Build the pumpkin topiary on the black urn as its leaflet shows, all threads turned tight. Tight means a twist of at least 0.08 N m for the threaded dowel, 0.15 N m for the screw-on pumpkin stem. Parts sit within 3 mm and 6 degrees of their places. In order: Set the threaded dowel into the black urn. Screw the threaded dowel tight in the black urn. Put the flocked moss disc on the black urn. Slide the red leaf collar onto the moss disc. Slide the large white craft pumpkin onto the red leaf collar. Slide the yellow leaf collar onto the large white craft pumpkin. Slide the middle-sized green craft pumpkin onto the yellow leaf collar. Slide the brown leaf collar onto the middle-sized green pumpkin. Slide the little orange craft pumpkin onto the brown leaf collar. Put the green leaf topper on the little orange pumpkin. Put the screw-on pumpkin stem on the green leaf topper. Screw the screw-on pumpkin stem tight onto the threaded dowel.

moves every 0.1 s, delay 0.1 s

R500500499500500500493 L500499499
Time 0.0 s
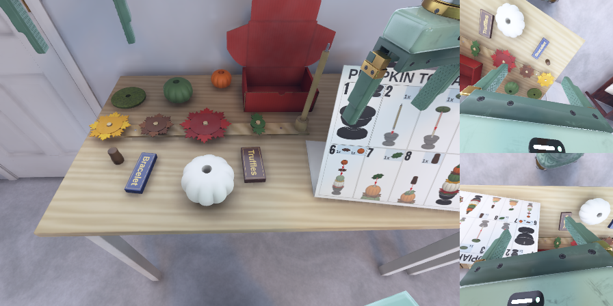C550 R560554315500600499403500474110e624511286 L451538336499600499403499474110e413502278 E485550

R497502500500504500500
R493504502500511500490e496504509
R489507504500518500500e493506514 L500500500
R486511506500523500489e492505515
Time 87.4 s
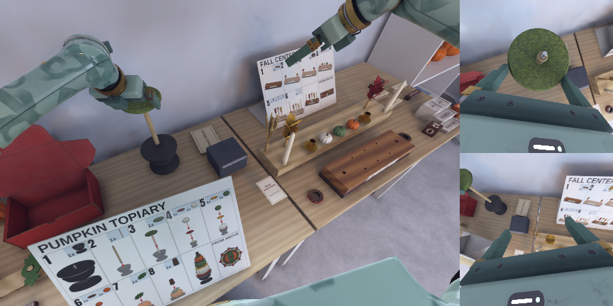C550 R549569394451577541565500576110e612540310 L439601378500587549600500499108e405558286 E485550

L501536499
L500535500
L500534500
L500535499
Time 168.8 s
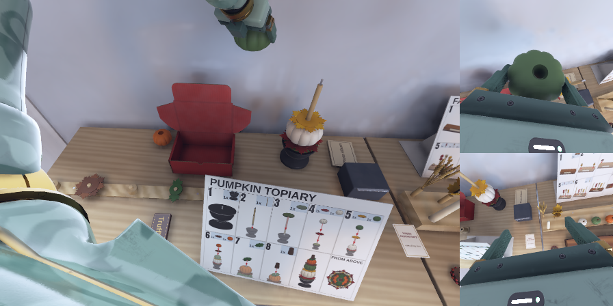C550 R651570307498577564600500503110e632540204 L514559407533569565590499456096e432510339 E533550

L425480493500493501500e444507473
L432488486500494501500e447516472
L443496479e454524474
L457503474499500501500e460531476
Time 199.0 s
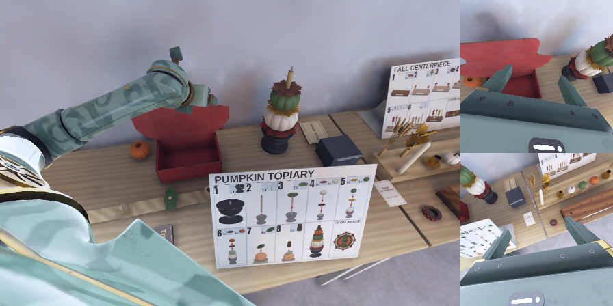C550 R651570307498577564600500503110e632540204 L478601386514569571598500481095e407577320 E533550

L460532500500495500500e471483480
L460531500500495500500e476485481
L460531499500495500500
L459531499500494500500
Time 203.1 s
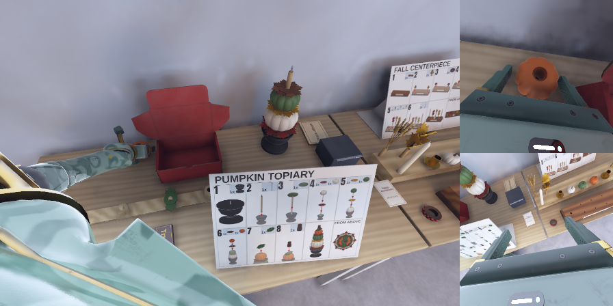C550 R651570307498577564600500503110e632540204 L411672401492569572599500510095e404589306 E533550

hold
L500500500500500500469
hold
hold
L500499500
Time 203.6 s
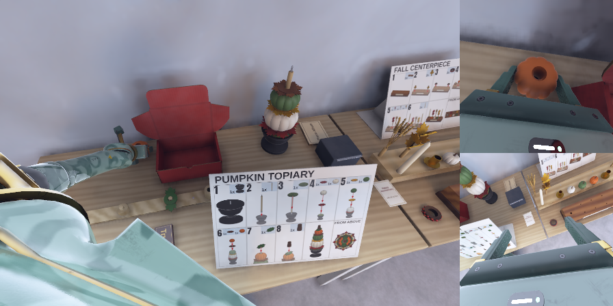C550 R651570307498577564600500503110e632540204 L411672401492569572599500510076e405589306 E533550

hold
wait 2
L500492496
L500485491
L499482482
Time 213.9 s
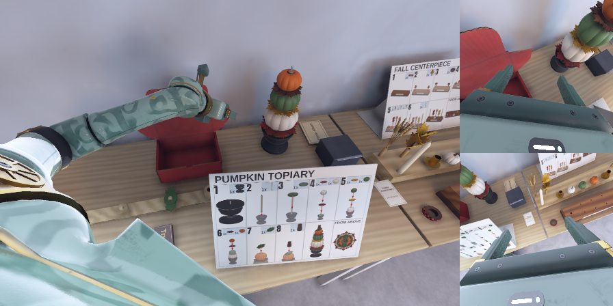C550 R651570307498577564600500503110e632540204 L494615390534570563588500453091e413580323 E533550

L468526473500495500495
L471526469500495500500e475495477
L473527466500495501496
L474527464500495501500
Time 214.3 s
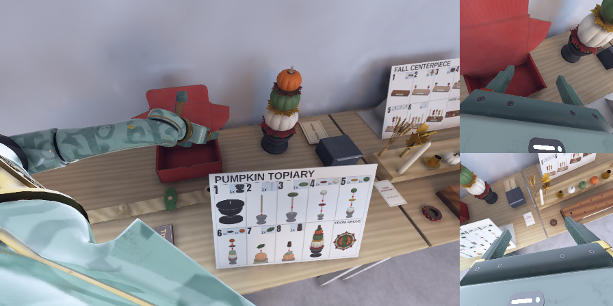C550 R651570307498577564600500503110e632540204 L479627376529569566592500460082e398576311 E533550

L475528464499495500496
L476528464499494500500
L475528463500494500497e487505472
L475527463500494500500e488506469
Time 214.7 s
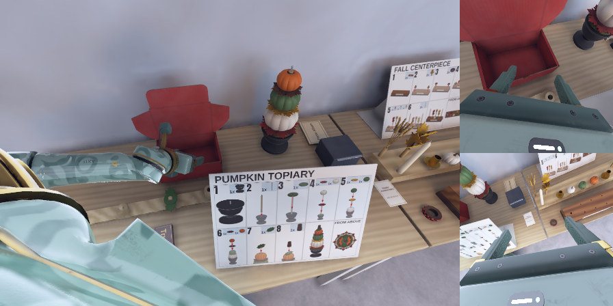C550 R651570307498577564600500503110e632540204 L469638361524570568594500467075e392575304 E533550

L475527464500494501496
L475527464500494501500
L475528464500494500497
L477528467500495500500
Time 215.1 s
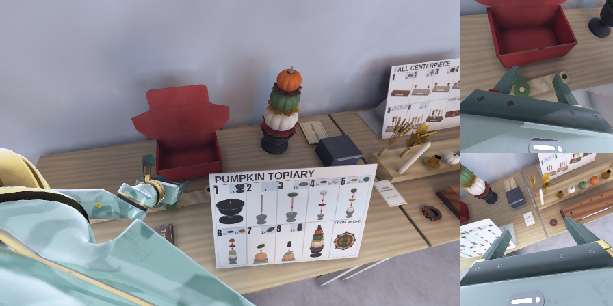C550 R651570307498577564600500503110e632540204 L458650345518570569597500475068e388577290 E533550

L480527473500496500500
L489524487500497500500
L497520499
L500512504
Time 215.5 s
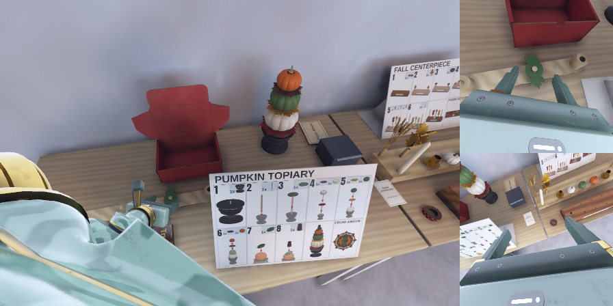C550 R651570307498577564600500503110e632540204 L452661337514570570598500481068e387580279 E533550

L500506502
hold
hold
hold
hold
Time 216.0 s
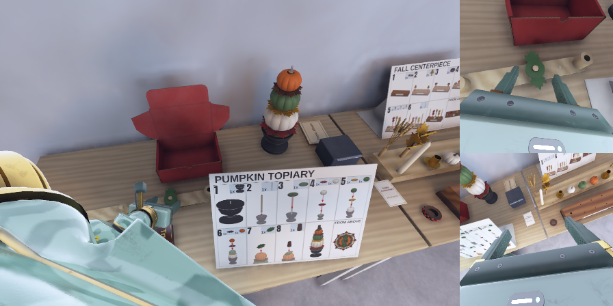C550 R651570307498577564600500503110e632540204 L452663337514570570598500481068e388583279 E533550

hold
L499502505
L499505510
L500507511500499500500
L501507510
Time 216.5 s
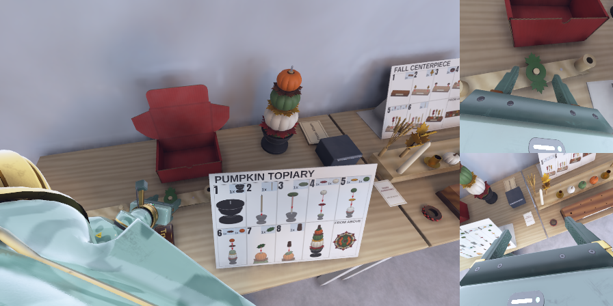C550 R651570307498577564600500503110e632540204 L451665340514570570598500481068e389583280 E533550

L502507509
L502507508
L501504505
hold
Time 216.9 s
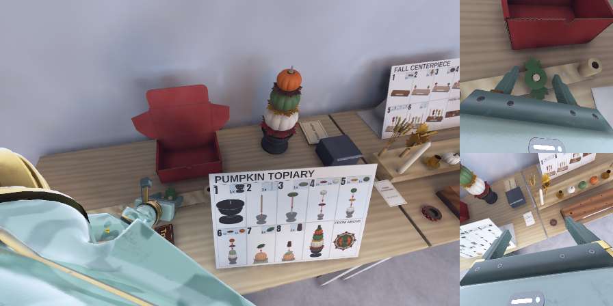C550 R651570307498577564600500503110e632540204 L452668344513570571598500481068e392586282 E533550

hold
L500499499500500500463
hold
L500500500
hold
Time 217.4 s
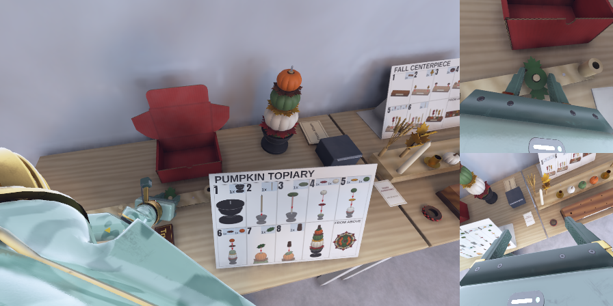C550 R651570307498577564600500503110e632540204 L452668344513570570598500481041e392586282 E533550

hold
hold
L500491499
L500481499
L500473500
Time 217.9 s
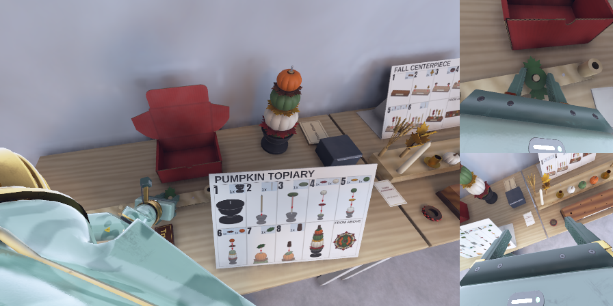C550 R651570307498577564600500503110e632540204 L452667344513570570598500481041e391586282 E533550

L501468503
L506464510
L512462518500501500500
L515461524
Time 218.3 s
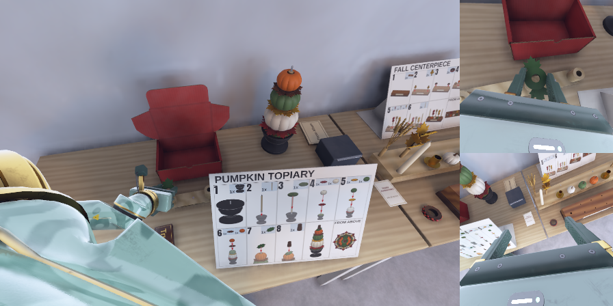C550 R651570307498577564600500503110e632540204 L453653346513570570598500482041e387578287 E533550

L517460527500501500500
L518460528501501500500
L518460528501501500500
L518461528500501500500
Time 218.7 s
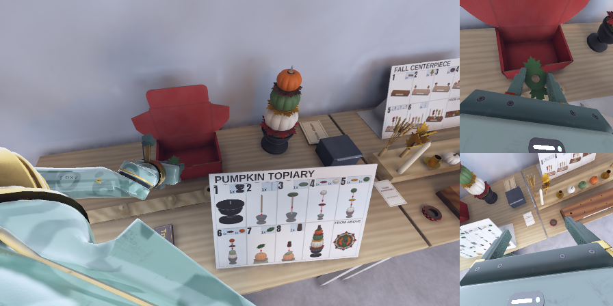C550 R651570307498577564600500503110e632540204 L461634359514570570598500480041e389572300 E533550

L519461527500501500500
L522463525
L525465523500501500500e520515518
L529467522e526521519
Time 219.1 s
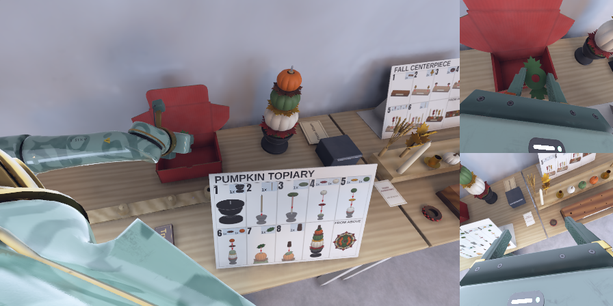C550 R651570307498577564600500503110e632540204 L469620369515570570598500479041e393572308 E533550

L531469521501502499500e532521520
L535471519501502499500
L538473517500502499500
L541474516500502500500
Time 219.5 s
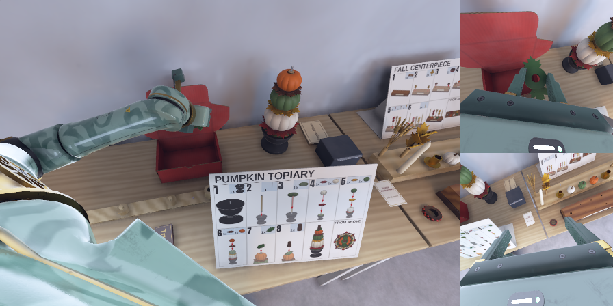C550 R651570307498577564600500503110e632540204 L483606378517570570597500476041e407581317 E533550

L542474516501502500500
L542475515501502499500
L542475515500502499500
L542475515
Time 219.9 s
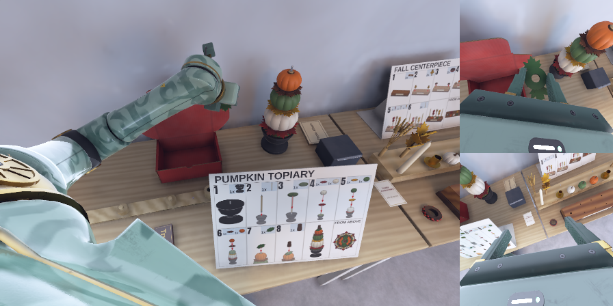C550 R651570307498577564600500503110e632540204 L502595386519570569596500473041e428585327 E533550

L542475514500502499500e550494515
L542476514501502499500
L540477514501502499500
L531482511
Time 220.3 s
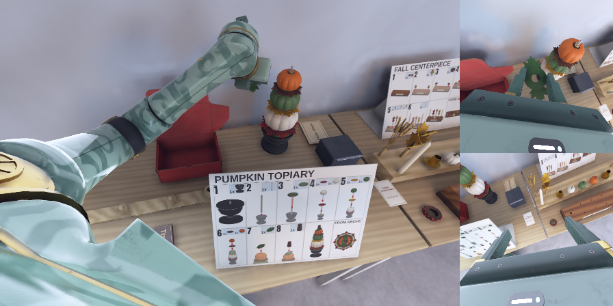C550 R651570307498577564600500503110e632540204 L521585392521570568595500470041e450582334 E533550

L521487507500501500500
L511493504
L505497502
L501499501501500499500
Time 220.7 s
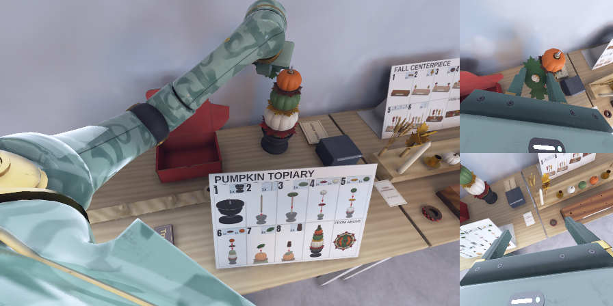C550 R651570307498577564600500503110e632540204 L531579396522570568595500469041e461577337 E533550

hold
hold
hold
hold
L509500508
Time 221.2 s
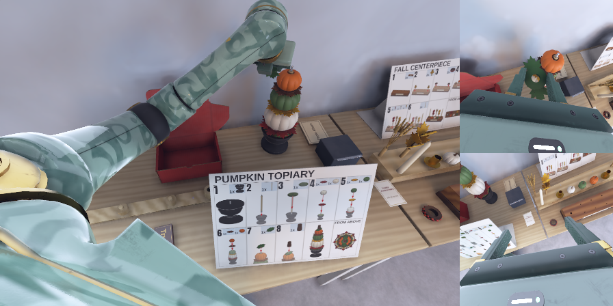C550 R651570307498577564600500503110e632540204 L532578396523569569595500469041e461577337 E533550

L521501518499500500500
L531501526
L536501530
L533501528
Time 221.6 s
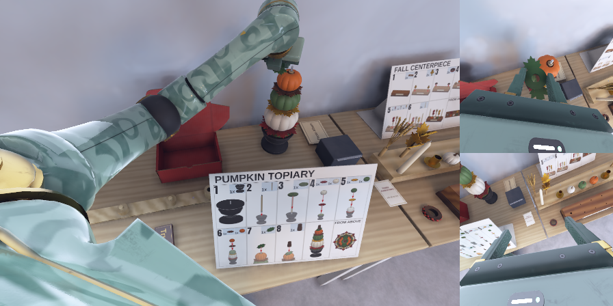C550 R651570307498577564600500503110e632540204 L540579403522570568595500469041e469572338 E533550

L527502522501501500500
L516506513
L507511505
L502514501
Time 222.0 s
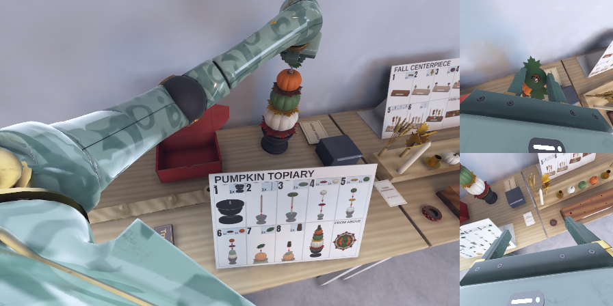C550 R651570307498577564600500503110e632540204 L551581413522570568595501468041e480563338 E533550

L500513500
L499509500
L499504500
hold
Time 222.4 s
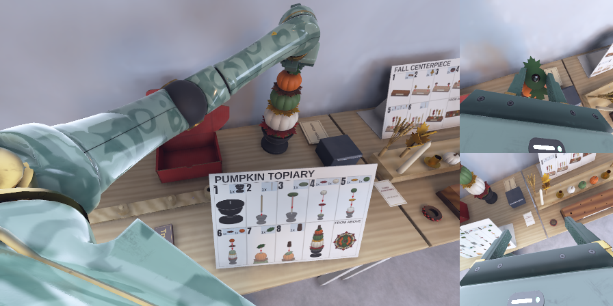C550 R651570307498577564600500503110e632540204 L552587413522570568595501468041e480565337 E533550

hold
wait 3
L500501500
L501502500
L501503500
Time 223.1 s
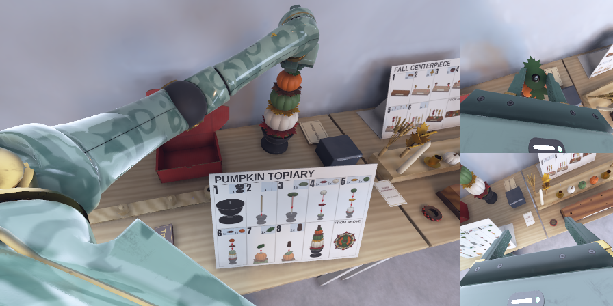C550 R651570307498577564600500503110e632540204 L552587413522570568595501468041e480565337 E533550

L500504500
L499505500
L499505500
L499503499
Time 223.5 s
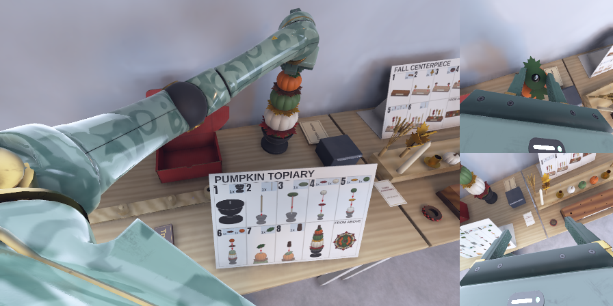C550 R651570307498577564600500503110e632540204 L552589413522570568595501468041e481565337 E533550

hold
hold
L500501500
hold
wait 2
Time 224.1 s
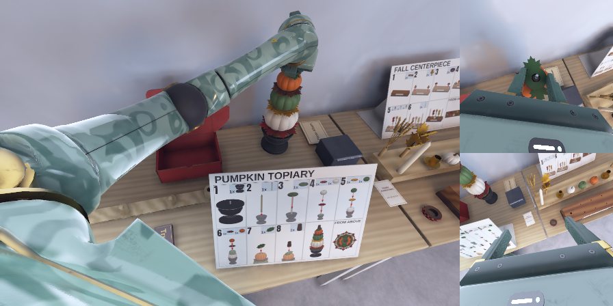C550 R651570307498577564600500503110e632540204 L552590413522570568595501468041e481566337 E533550

L499501500499500500527
hold
hold
hold
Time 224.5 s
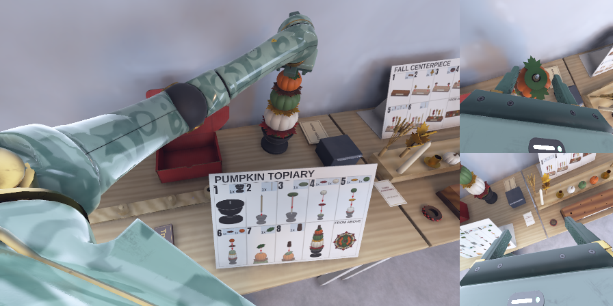C550 R651570307498577564600500503110e632540204 L552591413522570568595500468068e480566337 E533550

L500499499
hold
L499496496
L497490491
L495486486
L493482482
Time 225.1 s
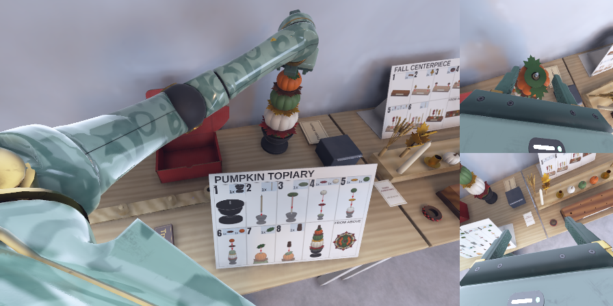C550 R651570307498577564600500503110e632540204 L552589411522570568595500468068e479567337 E533550

L493482482500500500484
L495485485
L497490490
hold
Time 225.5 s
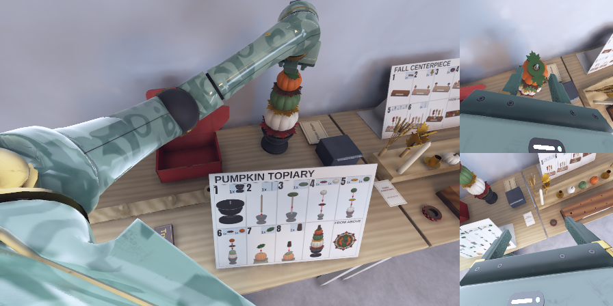C550 R651570307498577564600500503110e632540204 L549582404523570568595500468052e476569337 E533550

L500499499500499500500
hold
hold
L499499499
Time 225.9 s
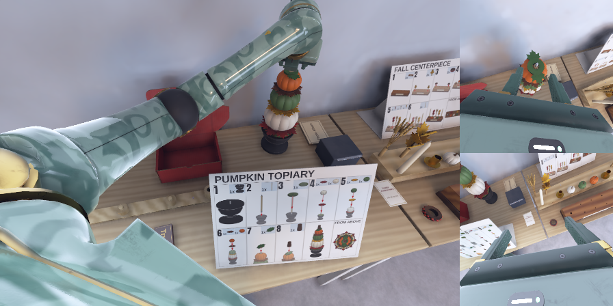C550 R651570307498577564600500503110e632540204 L549581403522570568595500469052e476569337 E533550

hold
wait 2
B498498503
B492493513
B483487527
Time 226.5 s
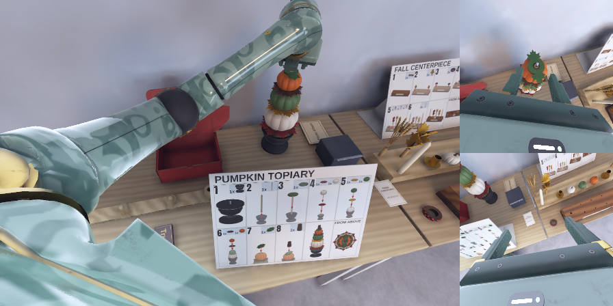C550 R651570307498577564600500503110e632540203 L549581403522570568595500469052e476569337 E533550

B476481538
B471476546
B468473551
B469473550
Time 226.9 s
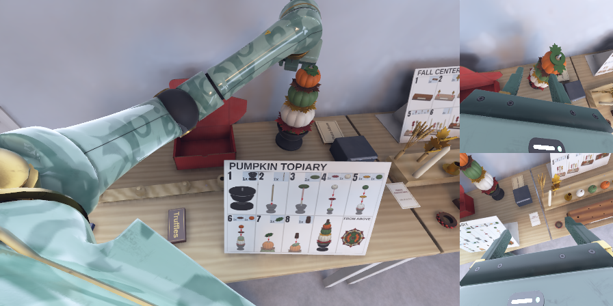C550 R651570307498577564600500503110e633540204 L549581403522570568595500469052e474569334 E533550

B472476545
B477481537
B485488524
B493495510
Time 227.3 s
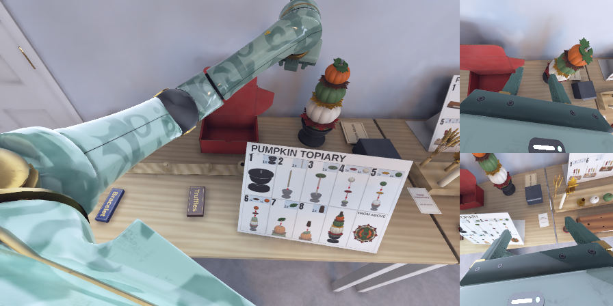C549 R651570307498577564600500503110e632540204 L549580404522570568595500469052e476569338 E533550

hold
hold
hold
hold
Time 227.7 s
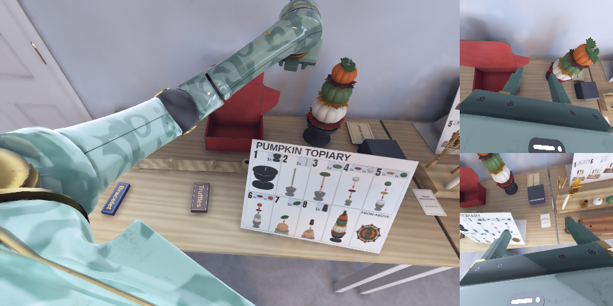C550 R651570307498577564600500503110e632540203 L549581403522570568595500469052e476569337 E533550

hold
hold
hold
hold
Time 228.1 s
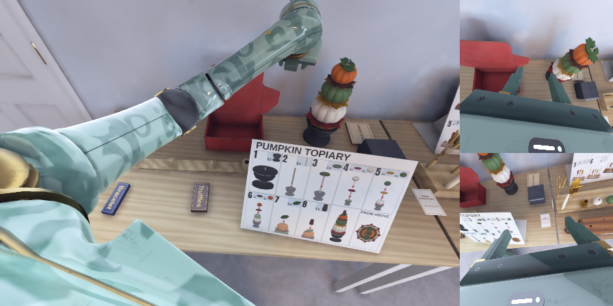C550 R651570307498577564600500503110e632540204 L549581403522570568595500469052e476569337 E533550

hold
L488505496498498500500
L475511493497496499500
L463516491495494499500
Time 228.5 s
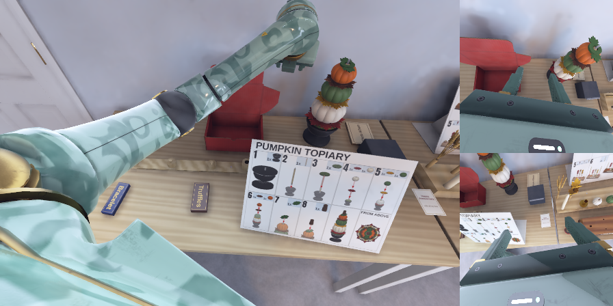C550 R651570307498577564600500503110e632540204 L545582402521571567596500471052e475570337 E533550

L456519489494493499500
L453521488493492499500
L452521488493491499500
L453521488493492499500
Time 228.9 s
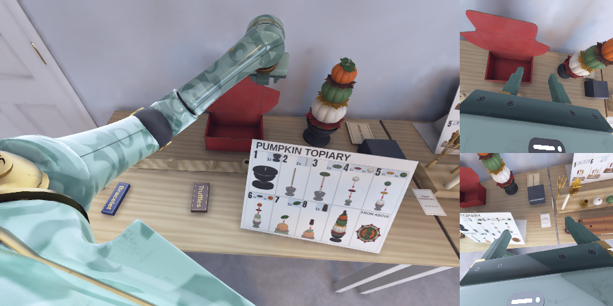C550 R651570307498577564600500503110e632540204 L527590398516576563598495481052e462579335 E533550

L452522487493492499500
L452521487493492499500
L452521487493492499500
L453522487493491499500
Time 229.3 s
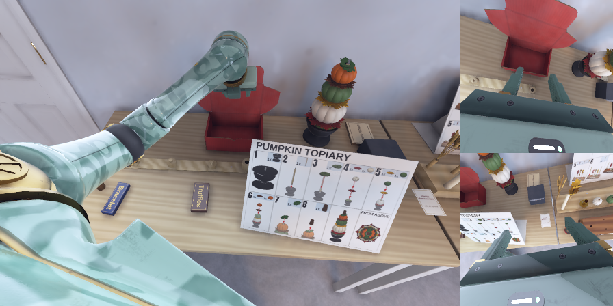C550 R651570307498577564600500503110e632540204 L507600392511582556599492493052e446586331 E533550

L453522487493491499500e465508484
L452521487493492499500
L453521488493492499500
L453521488493492499500
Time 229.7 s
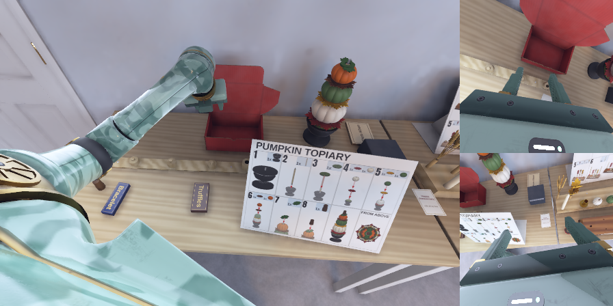C550 R651570307498577564600500503110e632540204 L486609387506587549599490506052e429589324 E533550

L453521487493492499500
L454520487493492499500e466495479
L454520487493492499500e468495478
L454520487493492499500e470493478
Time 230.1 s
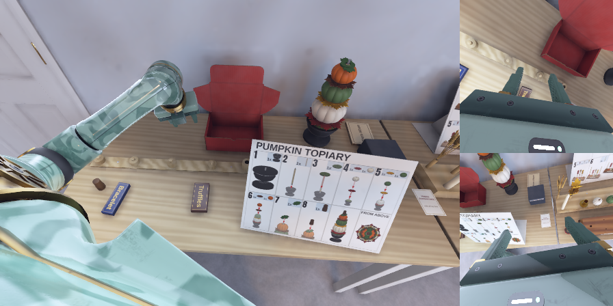C550 R651570307498577564600500503110e632540204 L466618381502591541597489519052e413587316 E533550

L454521487493492499500e473493477
L455520487493492499500e476494476
L455520487493492499500e480496477
L454520487494492499500e483498476
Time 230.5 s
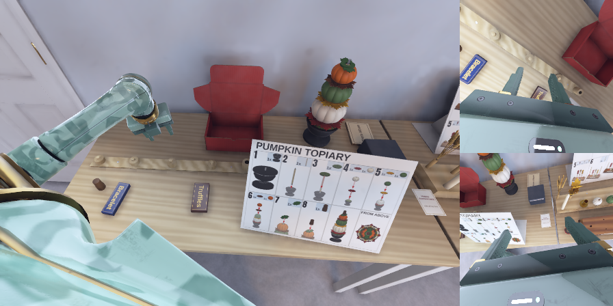C550 R651570307498577564600500503110e632540204 L446627376500595531594489532052e401585306 E533550

L454521487494493499500e487500476
L455520487493493499500e490501479
L455520487493492499500
L455521487493492500500
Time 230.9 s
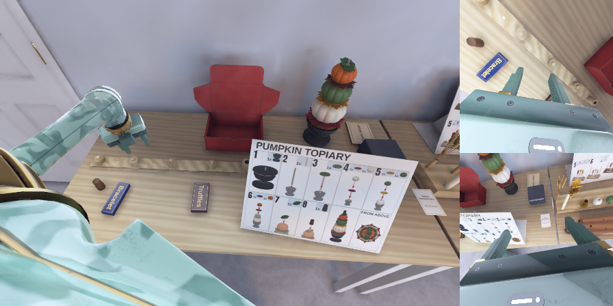C550 R651570307498577564600500503110e632540204 L426636370499598522589491544052e394584295 E533550

L454520488494492500500
L454520487494492499500
L455520487493492499500
L455520487493492499500
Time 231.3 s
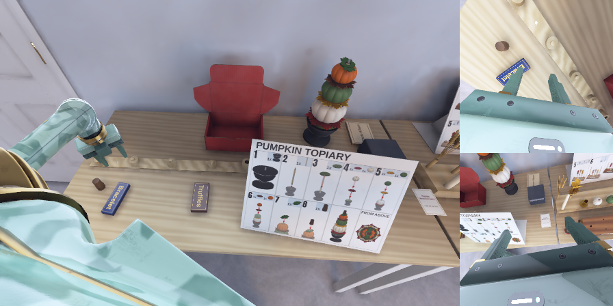C550 R651570307498577564600500503110e632540204 L406645364499599512583494555052e392584288 E533550

L456520488494492499500e502502497
L457521488494493500500e503503501
L463521489495494500500e503502505
L477520494497496500500e505504506
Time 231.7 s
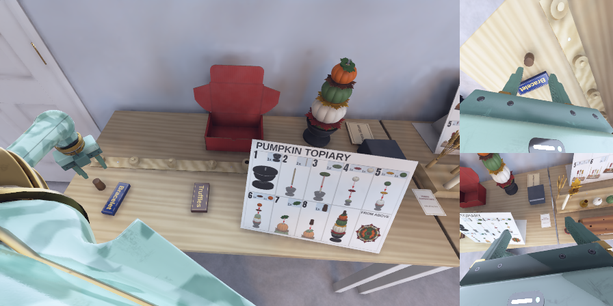C550 R651570307498577564600500503110e632540204 L387654359500600502577499564052e392585287 E533550

L491518498
L498513500
L500506500500500501500
L500502500
